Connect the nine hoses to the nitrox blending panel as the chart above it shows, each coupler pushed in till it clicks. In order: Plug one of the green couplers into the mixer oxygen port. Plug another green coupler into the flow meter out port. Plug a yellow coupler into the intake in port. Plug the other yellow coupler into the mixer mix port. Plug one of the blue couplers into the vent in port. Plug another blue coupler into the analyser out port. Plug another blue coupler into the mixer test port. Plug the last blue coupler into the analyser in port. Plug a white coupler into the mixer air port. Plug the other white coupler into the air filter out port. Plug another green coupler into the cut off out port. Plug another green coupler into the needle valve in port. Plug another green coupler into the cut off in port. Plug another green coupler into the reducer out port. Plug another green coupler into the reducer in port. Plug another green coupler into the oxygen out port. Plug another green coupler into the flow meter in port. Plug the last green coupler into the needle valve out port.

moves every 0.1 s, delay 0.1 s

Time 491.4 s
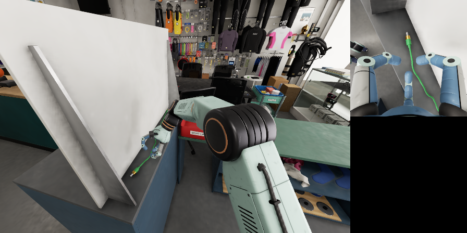C532 R469623362446578469453502588036t500474633i522513633m478513632e530544305 E483532

R497503499506486502500
R496503499506486502500
R496503499506485502500
R496503499506485501500
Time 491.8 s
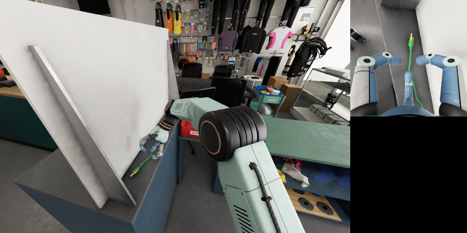C532 R468624362450580466437494578036t500474633i522513633m478513632e529546307 E483532

R496503499506485501500
R496503499506486502500
R496504498505486502500
R496503498505485502500
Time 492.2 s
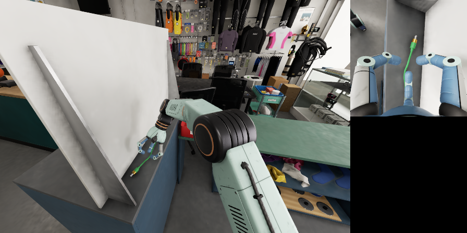C532 R466626361457582462420485558036t500474633i522513633m478513632e525549309 E483532

R496503499505485502500
R495504499505485503500
R495504499504485503500
R495504498504485502500
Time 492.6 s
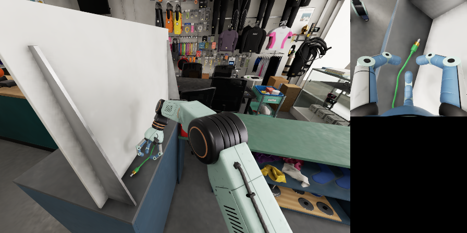C532 R465627361463583459410478537036t500474633i522513633m478513632e523553310 E483532

R494505498504486502500
R492506498503489502500
R490508497502492501500
R489509497502495500500
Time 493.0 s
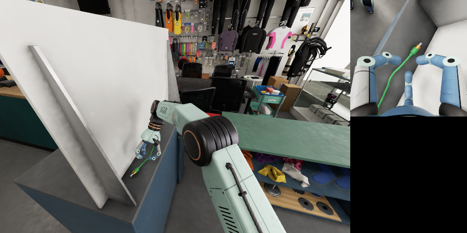C532 R462629360468584457405474520036t500474633i522513633m478513632e520555311 E483532

R490508498
hold
R498502499
hold
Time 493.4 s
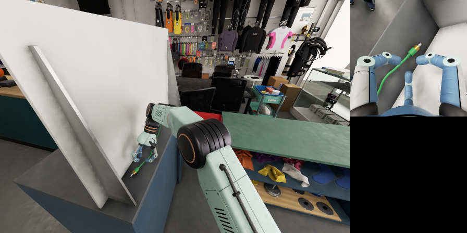C532 R459632359470585457405474515036t500474633i522513633m478513632e517557312 E483532

R500500500
R500501499
R496506494499501501500
R492512488
R492517488
